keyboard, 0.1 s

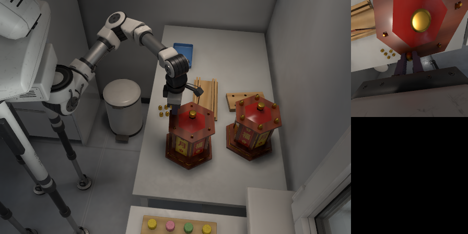R 30 899 762, 1 100 2, -13 2 -99, 17. Base. Camera 1102, 3 78 63, 100 -3 0

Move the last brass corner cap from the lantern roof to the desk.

> x17
